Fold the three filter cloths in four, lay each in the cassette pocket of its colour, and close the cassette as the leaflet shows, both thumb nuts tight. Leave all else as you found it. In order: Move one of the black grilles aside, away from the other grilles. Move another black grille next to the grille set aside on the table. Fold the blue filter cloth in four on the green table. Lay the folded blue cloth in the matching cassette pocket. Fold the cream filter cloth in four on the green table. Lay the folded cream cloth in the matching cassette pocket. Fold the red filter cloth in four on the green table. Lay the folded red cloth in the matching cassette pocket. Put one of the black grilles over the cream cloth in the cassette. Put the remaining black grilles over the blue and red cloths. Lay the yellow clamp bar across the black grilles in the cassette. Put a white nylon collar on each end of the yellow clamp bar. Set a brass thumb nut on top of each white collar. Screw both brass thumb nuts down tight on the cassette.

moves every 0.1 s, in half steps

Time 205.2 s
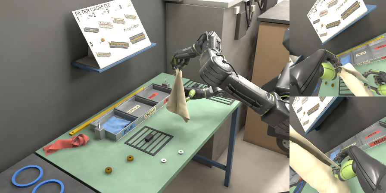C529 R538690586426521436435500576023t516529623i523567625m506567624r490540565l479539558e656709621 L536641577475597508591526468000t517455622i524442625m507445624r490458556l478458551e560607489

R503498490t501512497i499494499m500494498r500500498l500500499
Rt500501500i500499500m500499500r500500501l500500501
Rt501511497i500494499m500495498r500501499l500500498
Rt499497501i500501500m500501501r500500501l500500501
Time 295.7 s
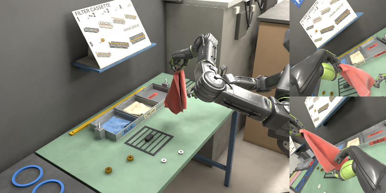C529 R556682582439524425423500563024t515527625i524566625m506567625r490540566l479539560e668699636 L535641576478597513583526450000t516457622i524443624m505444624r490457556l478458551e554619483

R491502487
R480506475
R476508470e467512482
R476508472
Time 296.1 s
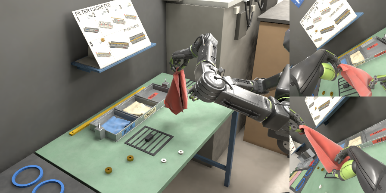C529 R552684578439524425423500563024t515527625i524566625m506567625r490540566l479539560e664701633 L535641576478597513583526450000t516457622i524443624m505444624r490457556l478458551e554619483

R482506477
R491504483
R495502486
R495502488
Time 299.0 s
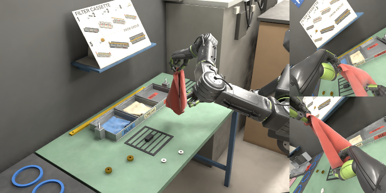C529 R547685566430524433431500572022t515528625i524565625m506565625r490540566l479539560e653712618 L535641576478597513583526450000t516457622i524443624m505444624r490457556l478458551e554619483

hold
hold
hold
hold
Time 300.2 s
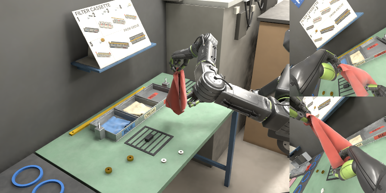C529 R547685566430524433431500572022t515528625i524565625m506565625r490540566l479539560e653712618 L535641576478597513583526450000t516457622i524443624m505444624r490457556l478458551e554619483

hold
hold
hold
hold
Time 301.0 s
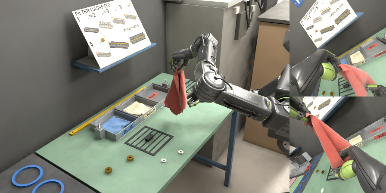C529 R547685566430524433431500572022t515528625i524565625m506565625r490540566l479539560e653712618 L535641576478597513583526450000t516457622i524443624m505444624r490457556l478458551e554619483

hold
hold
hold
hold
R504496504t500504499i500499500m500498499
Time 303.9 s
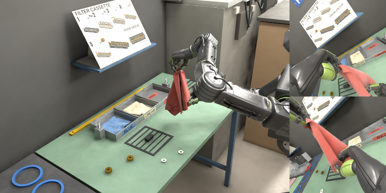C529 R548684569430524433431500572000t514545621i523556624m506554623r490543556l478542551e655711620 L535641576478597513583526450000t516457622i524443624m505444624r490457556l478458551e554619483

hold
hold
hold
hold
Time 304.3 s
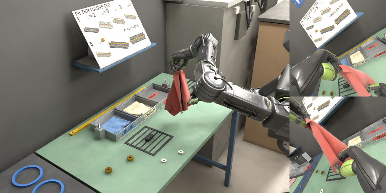C529 R548684569430524433431500572000t514545621i523556624m506554623r490543556l478542551e655711620 L535641576478597513583526450000t516457622i524443624m505444624r490457556l478458551e554619483

R502498500
hold
hold
hold
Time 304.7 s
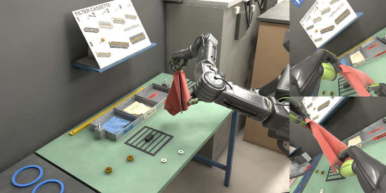C529 R548684569430524433431500572000t514545621i523556624m506554623r490543556l478542551e655711620 L535641576478597513583526450000t516457622i524443624m505444624r490457556l478458551e554619483

hold
hold
hold
hold
hold
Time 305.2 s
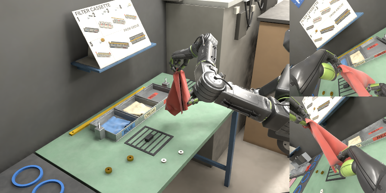C529 R548684569430524433431500572000t514545621i523556624m506554623r490543556l478542551e655711620 L535641576478597513583526450000t516457622i524443624m505444624r490457556l478458551e554619483

hold
hold
hold
hold
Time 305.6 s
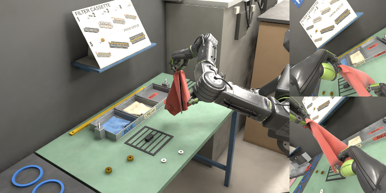C529 R548684569430524433431500572000t514545621i523556624m506554623r490543556l478542551e655711620 L535641576478597513583526450000t516457622i524443624m505444624r490457556l478458551e554619483

hold
R513494511506498496500 L504498500502502498500
R522490523513496491500e509464544 L506496500504504494500
R526488528515494491500e511456551 L508498499505504492500
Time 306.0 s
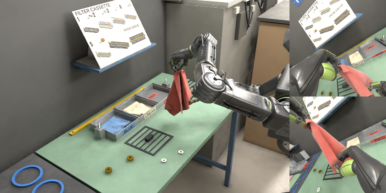C529 R551683572432531433429499571000t514545621i523556624m506554623r490543556l478542551e656707624 L536641576481597515583524449000t516457622i524443624m505444624r490457556l478458551e554619482

R524488528515494489500 L508498499505504492500
R524488528515496489500 L508498499503506492500
R524486526515496489500 L506496498503506492500
R526488526515496489500 L506498498503504492500
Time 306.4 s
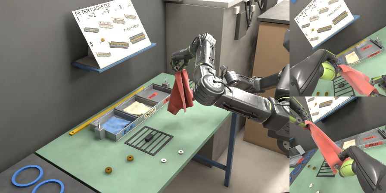C529 R556682578438544435427497568000t514545621i523556624m506554623r490543556l478542551e658699633 L537641576488597519582521447000t516457622i524443624m505444624r490457556l478458551e553621481

R524488528515496489500 L508500497503504492500
R524484528515494489500 L508502497503506492500
R524480528515494489500 L508506497505506492500
R524478530513496489500 L508508495505504492500
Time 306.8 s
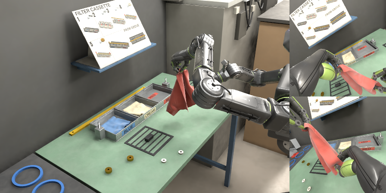C529 R561680584443555438425496565000t514545621i523556624m506554623r490543556l478542551e661690640 L539642576494597521581517444000t516457622i524443624m505444624r490457556l478458551e552623479

R522478531513496489500e512452527 L508508493503504492500
R522480529515494489500 L508506493503504492500
R522480529515494489500 L508508495503506492500
R524480530515496489500 L508508495503506492500
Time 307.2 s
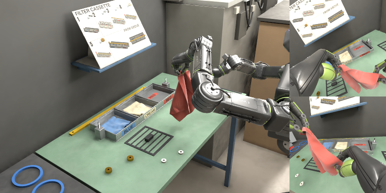C529 R567676592452567443422495562000t514545621i523556624m506554623r490543556l478542551e664681645 L540644575502597524580513441000t516457622i524443624m505444624r490457556l478458551e551626476

R522478529515496489500 L508508495503504492500
R520476527515496487500 L510510497505504492500
R518476525515496487500 L512512499505504492500
R516474523515494489500 L514512499503506492500
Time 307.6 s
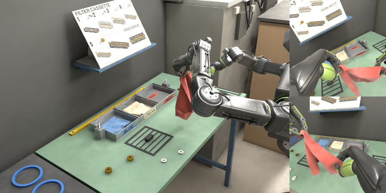C529 R571672598460577450419496559000t515545621i523556624m506554623r490543556l478542551e665673648 L542647575509596527579510439000t516457622i524443625m505444624r490457556l478458551e550629474

R516474523515494489500 L516514501503506492500e498508494
R518474523515496489500 L516514501503504492500
R518474523515496489500 L514512501503504492500
R516474523513496489500 L514512499505506492500
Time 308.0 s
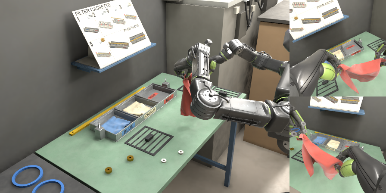C529 R575667604468585458417496555000t515545621i523556624m506554623r490543556l478542551e665666649 L546650576516594529577507437000t516457622i524443625m505444624r490457556l478458551e550631473

R515474521513496489500 L514514501505506492500
R513476519515496489500 L514512503503504492500
R513478517515494489500 L514510505503504492500
R513480517515494489500 L516510505503504492500
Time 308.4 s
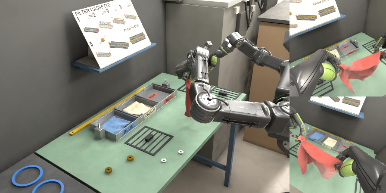C529 R578662609477591467414498552000t515545621i523556624m506554623r490543556l478542551e664660650 L549653577522592531575504434000t516457622i524443625m505444624r490457556l478458551e549634472

R515480517515496489500 L516508505503504492500
R515480517515496489500 L516508505505506492500
R515480517515496489500 L516510505505506492500
R513480517515496489500 L516510505503504492500
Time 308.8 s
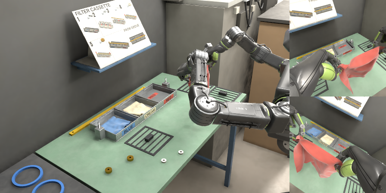C529 R581659613485596475413499549000t515545621i523556624m506554623r490543556l478542551e662655650 L552655578529590533573502432000t516457622i524443625m505444624r490457556l478458551e549637472

R513482515513496489500 L514508505503504492500
R509488509510496493500 L510504503
hold
hold
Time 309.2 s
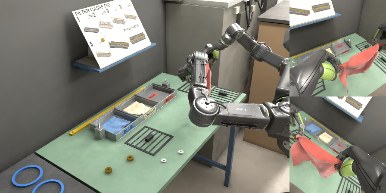C529 R582657616490598482412500547000t515545621i523556624m506554623r490543556l478542551e661652650 L554657579532588534572500430000t516456622i524443625m505444624r490457556l478458551e548638473

hold
hold
hold
hold
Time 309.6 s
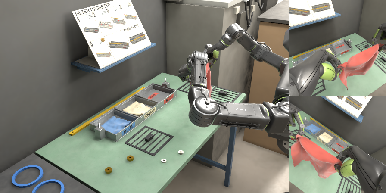C529 R582657616490598482412500547000t515545621i523556624m506554623r490543556l478542551e661652650 L554657579532588534572500430000t516456622i524443625m505444624r490457556l478458551e548638473

hold
hold
hold
hold
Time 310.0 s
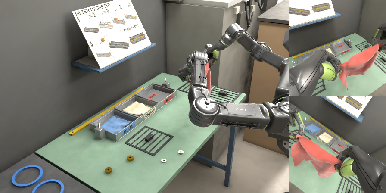C529 R582657616490598482412500547000t515545621i523556624m506554623r490543556l478542551e661652650 L554657579532588534572500430000t516456622i524443625m505444624r490457556l478458551e548638473

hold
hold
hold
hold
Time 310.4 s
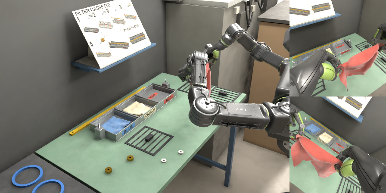C529 R582657616490598482412500547000t515545621i523556624m506554623r490543556l478542551e661652650 L554657579532588534572500430000t516456622i524443625m505444624r490457556l478458551e548638473

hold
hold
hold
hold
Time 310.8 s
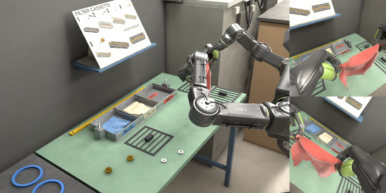C529 R582657616490598482412500547000t515545621i523556624m506554623r490543556l478542551e661652650 L554657579532588534572500430000t516456622i524443625m505444624r490457556l478458551e548638473

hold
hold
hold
R517500491 L515504485
R533504482 L526510472
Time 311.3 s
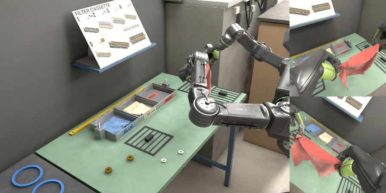C529 R584657615490598482412500547000t515545621i523556624m506554623r490543556l478542551e662652650 L555657578533588534572500430000t516457622i524443625m505444624r490457556l478458551e548638472

R541506477 L532512468
R541506477 L534512468
R541506479 L532512468e504504472
R537506482 L528512470e506498472
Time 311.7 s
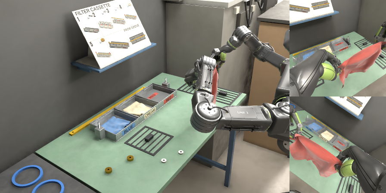C529 R592659611490598482412500547000t515545621i523556624m506554623r490543556l478542551e667653651 L562660571532588534572501431000t516456622i524443625m505444624r490457556l478458551e549640465

R523504488e516496503 L519506483
R508500495 L508500493
hold
hold
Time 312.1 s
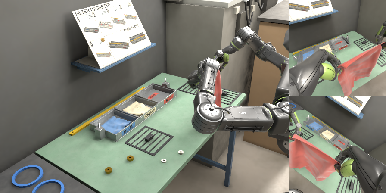C529 R595660609490598482412500547000t515545621i523556624m506554623r490543556l478542551e669653651 L564661569532588534572500430000t516456622i524443625m505444624r490457556l478458551e549639463

hold
hold
hold
hold
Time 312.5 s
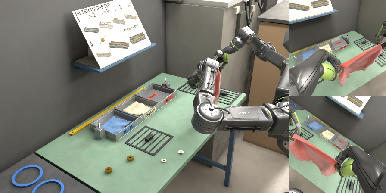C529 R595660609490598482412500547000t515545621i523556624m506554623r490543556l478542551e669653651 L564661569532588534572500430000t516456622i524443625m505444624r490457556l478458551e549639463

hold
hold
hold
hold
